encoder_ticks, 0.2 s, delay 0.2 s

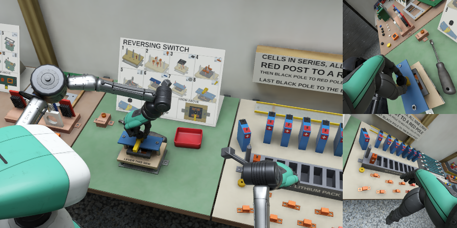R joints 74 65 -40 109 -113 89 -147, 534 -309 1069, 0 0 -100, 100 0 0, 96, tips 15 -12 123, 21 106 124, 4 106 125, -13 107 122, -28 104 102. L joints 126 21 -125 82 112 -108 167, 502 179 980, 0 0 -100, 48 -88 0, 12, tips 14 -27 124, 15 -64 125, 6 -45 63, -10 -43 56, -22 -42 51. Torso joints 226. Base. Camera -41 -550 1926, 50 52 -69, 68 -73 -5
2886,2793,1595,3285,760,3057,375,96,15,-12,123,21,106,124,4,106,125,-13,107,122,-28,104,102,3487,2282,628,2982,3328,816,3950,12,14,-27,124,15,-64,125,6,-45,63,-10,-43,56,-22,-42,51,226,0,0,2048

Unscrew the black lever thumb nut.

2886,2793,1595,3286,760,3057,376,96,15,-12,123,21,106,124,4,106,125,-13,107,122,-28,104,102,3516,2316,636,3090,3221,862,3809,15,14,-25,125,15,-65,125,6,-45,63,-10,-42,56,-21,-42,52,226,0,0,2048
